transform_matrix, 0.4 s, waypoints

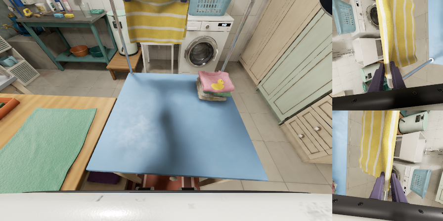R 762 -70 1167, 76 3 -65, 65 -5 76, 19. L 773 156 1167, 76 -9 -64, -65 1 -76, 19. Base. Head 0 52. Camera 147 0 1228, 61 0 -79, 0 -100 0
right matrix: 0.014 0.647 0.762 0.762 0.998 -0.053 0.027 -0.070 0.058 0.760 -0.647 1.167; gripper: 0.019
left matrix: -0.076 -0.646 0.760 0.773 -0.996 0.006 -0.094 0.156 0.057 -0.763 -0.643 1.167; gripper: 0.019
base: 0.000 0.000 0.000
head: 0.001 0.909

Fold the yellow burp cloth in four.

right matrix: 0.016 0.641 0.767 0.760 0.998 -0.056 0.027 -0.070 0.060 0.765 -0.641 1.171; gripper: 0.016
left matrix: -0.073 -0.640 0.765 0.771 -0.995 -0.001 -0.095 0.156 0.062 -0.769 -0.637 1.171; gripper: 0.016
